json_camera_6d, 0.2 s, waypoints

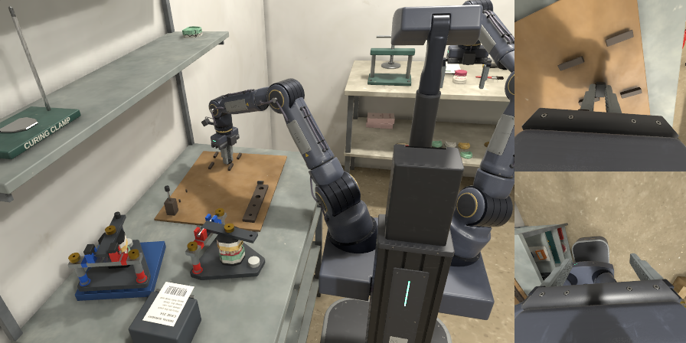R 666 -285 1292, 7 85 52, 96 8 -26, 110. L -115 -48 1555, 8 85 52, 61 -46 65, 17. Base. Camera 799, -7 -85 -53
{"right": {"position": [0.666, -0.285, 1.292], "rotation": [0.267, -0.524, 0.809, 0.961, 0.081, -0.264], "gripper": 0.110}, "left": {"position": [-0.115, -0.048, 1.555], "rotation": [-0.788, -0.271, 0.553, 0.611, -0.456, 0.648], "gripper": 0.017}, "base": [0.000, 0.000, 0.000]}

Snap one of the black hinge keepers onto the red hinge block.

{"right": {"position": [0.666, -0.285, 1.293], "rotation": [0.266, -0.525, 0.809, 0.961, 0.082, -0.264], "gripper": 0.110}, "left": {"position": [-0.115, -0.056, 1.550], "rotation": [-0.788, -0.271, 0.553, 0.611, -0.455, 0.648], "gripper": 0.008}, "base": [0.000, 0.000, 0.000]}
